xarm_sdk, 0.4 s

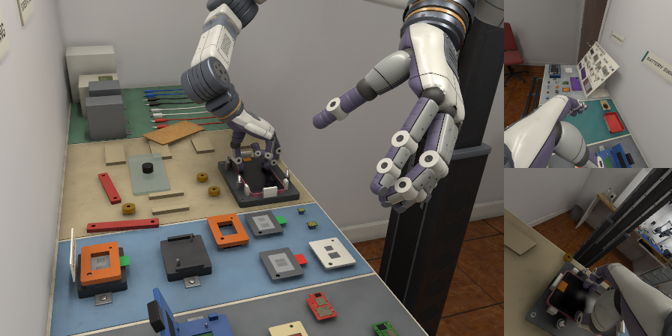R 345 -68 37, 0 0 -100, -100 6 0, 41, tips 15 19 124, 24 75 125, 7 75 125, -10 40 66, -21 40 59. L 447 428 306, 70 -12 -70, -3 -99 13, 96, tips 15 12 123, 21 -106 124, 4 -106 125, -13 -107 122, -28 -104 102. Base. Camera 674 749 480, -33 -83 -46, -93 36 3
right.set_servo_cartesian([345.3, -68.0, 36.9, -179.9, 0.1, -93.2])
right.set_gripper_position(367)
right.move_thumb(15.3, 18.6, 124.4)
right.move_index(23.8, 75.2, 124.5)
right.move_middle(6.7, 75.0, 125.1)
right.move_ring(-9.6, 39.9, 65.9)
right.move_little(-20.9, 39.5, 59.1)
left.set_servo_cartesian([447.3, 427.9, 305.7, 169.3, -44.4, 5.8])
left.set_gripper_position(850)
left.move_thumb(15.0, 12.0, 123.1)
left.move_index(21.1, -105.6, 124.2)
left.move_middle(4.0, -106.2, 125.3)
left.move_ring(-12.6, -106.9, 121.5)
left.move_little(-28.2, -104.4, 102.2)
base.move(0.0, 0.0, 0.0)

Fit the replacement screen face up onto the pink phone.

right.set_servo_cartesian([344.8, -68.1, 38.4, -179.9, 0.1, -93.2])
right.set_gripper_position(503)
right.move_thumb(14.2, 5.6, 124.6)
right.move_index(23.8, 86.4, 125.5)
right.move_middle(6.7, 86.1, 125.1)
right.move_ring(-9.7, 39.8, 65.8)
right.move_little(-20.7, 39.6, 59.2)
left.set_servo_cartesian([447.3, 427.8, 305.8, 169.3, -44.4, 5.8])
base.move(0.0, 0.2, 0.0)
